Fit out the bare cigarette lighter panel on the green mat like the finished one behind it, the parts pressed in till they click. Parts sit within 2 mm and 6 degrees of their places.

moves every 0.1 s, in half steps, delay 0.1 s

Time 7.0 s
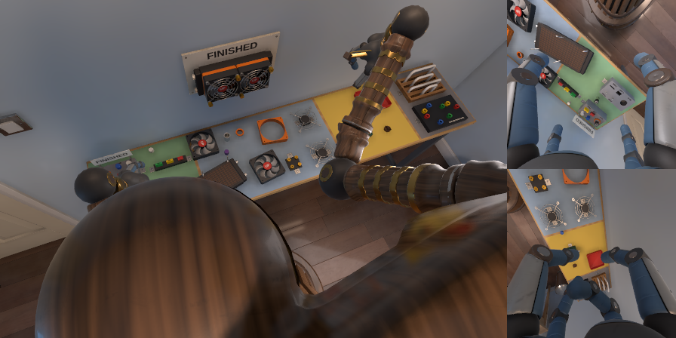C566 R606693426506595531558472577000t500455679i538500679m500474613r462500679e566674320 L429730323512597521528517406195t500610679i610500679m500390679r390500679e464682216

R529474489503502484500e534516492
R535478484503506484500e539518492
R540480480502508482500e542518488
R544482476502510482500e542518487
R542484474503512484500e544518483
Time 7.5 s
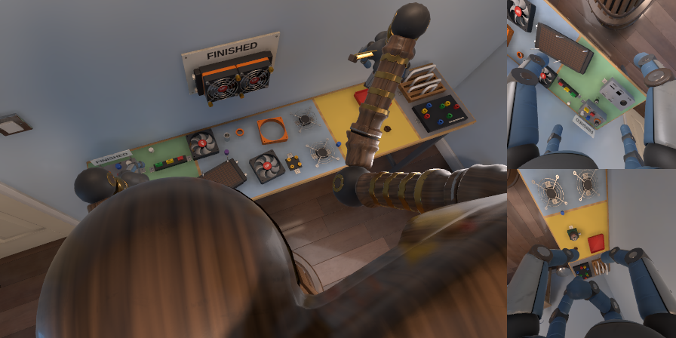C566 R615686423524592532555460574000t500455679i538500679m500474613r462500679e576680317 L429730323512597521528517406195t500610679i610500679m500390679r390500679e464682216

R540486469503512484500e545520479
R538488466504512482500e544518476
R535492465504512482500e543518472
R532498462502510482500e542516468
R530504461499504479500e542516463
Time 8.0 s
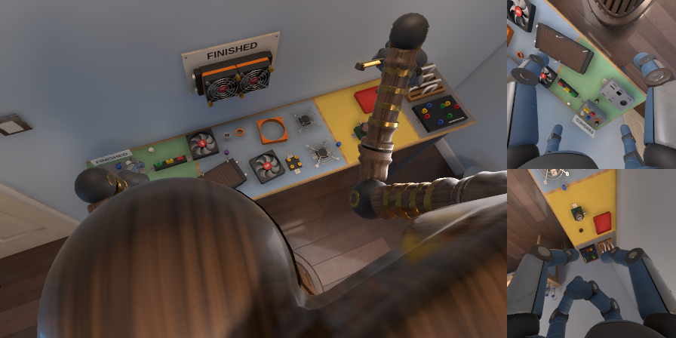C566 R626683414542585531555449566000t500455679i538500679m500474613r462500679e589685310 L429730323512597521528517406195t500610679i610500679m500390679r390500679e464682216

R526510465497500476500e538516460
R523516468495494475500e536514455
R521520469490488472500e535512452
R518526472488482467500
R514530475485478463500
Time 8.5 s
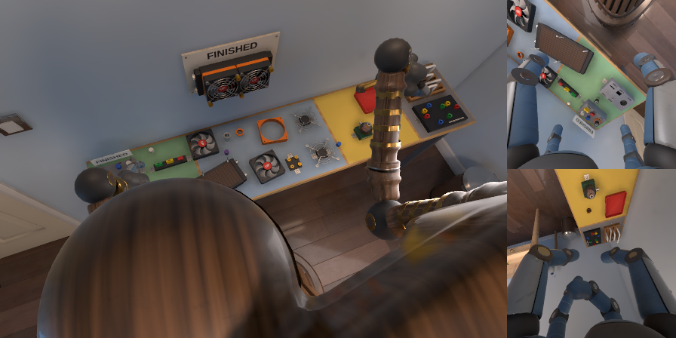C566 R632686405560574530537441572000t500455679i538500679m500474613r462500679e600689298 L429730323512597521528517406195t500610679i610500679m500390679r390500679e464682216

R513534479481472462500
R510536482478468459500
R507536485475464456500
R504538489471460453500e531500439
R497538495472456451500e528498435
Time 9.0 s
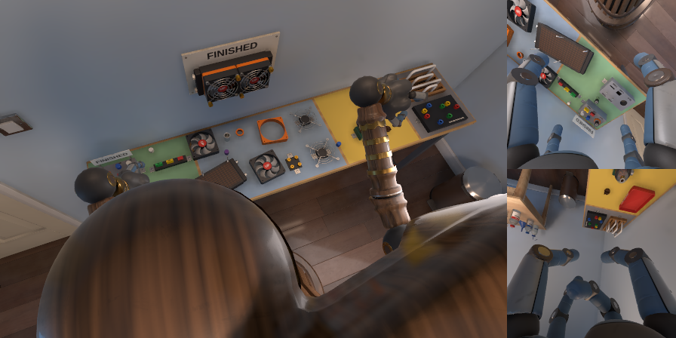C566 R635695401576553538490452587000t500455679i538500679m500474613r462500679e610691281 L429730323512597521528517406195t500610679i610500679m500390679r390500679e464682216

R492534499473452449500e530496436
R483526507476450452500e530494440
R477516518483452456500e523494449
R474504527490456465500e514494458
R472492535498460474500e506494468
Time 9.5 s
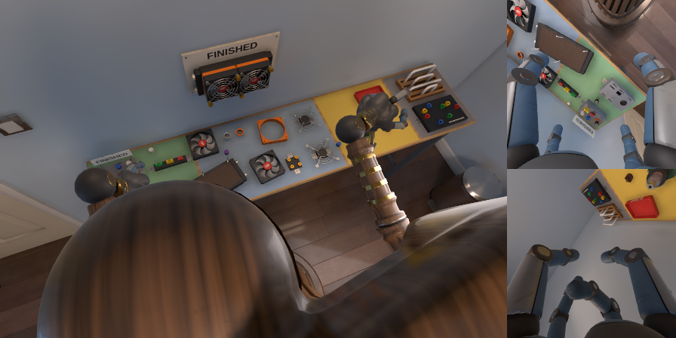C566 R630702404573529562438489577000t500455679i538500679m500474613r462500679e617690265 L429730323512597521528517406195t500610679i610500679m500390679r390500679e464682216

R470480541506464481500e500496475
R470468545511466485500e496498482
R470460545513466487500e492498487
R471452543516468490500e490498491
R470448541517468493500e489500494
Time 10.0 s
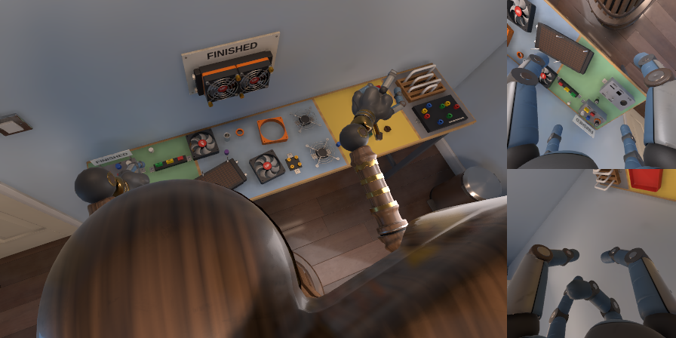C566 R621694417552513584415499553000t500455679i538500679m500474613r462500679e617689259 L429730323512597521528517406195t500610679i610500679m500390679r390500679e464682216

R468444538517468493500e487500496
R468442534518470491500e486500498
R467442529518470491500e488500498
R465442524518468491500e488500498
R465442518516468489500e486500498
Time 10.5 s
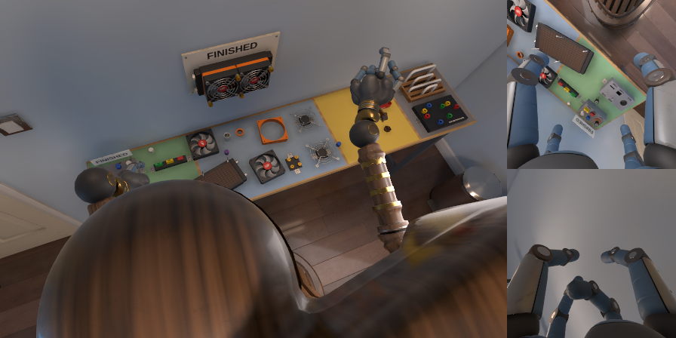C566 R609679428526496596403501526000t500455679i538500679m500474613r462500679e613689258 L429730323512597521528517406195t500610679i610500679m500390679r390500679e464682216

R463444511516470489500e485500499
R463448505516470489500e485502501
R462450500515470486500e487502502
R460452495515468486500e486500504
R459454491515468486500e484500503
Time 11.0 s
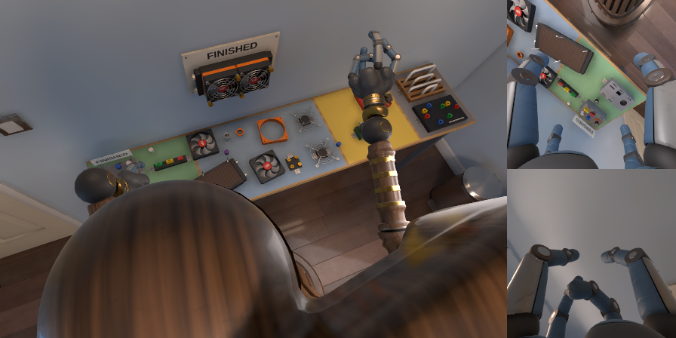C566 R596665430496481598401513499000t500455679i538500679m500474613r462500679e610689257 L429730323512597521528517406195t500610679i610500679m500390679r390500679e464682216

R461458485515470486500e484502505
R460460481513470485500e485502508
R457464477513468487500e484502510
R458466475512468489500e482502515
R457464477511468493500e483502520
